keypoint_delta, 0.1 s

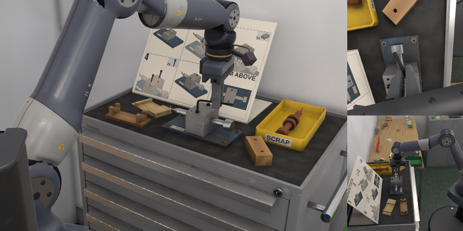R 118 420 1001, 2 100 4, -40 4 -91, 6. Base. Camera 526, 1 42 91, 100 -2 0

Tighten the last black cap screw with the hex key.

R498501494498501492500500504 B500500500
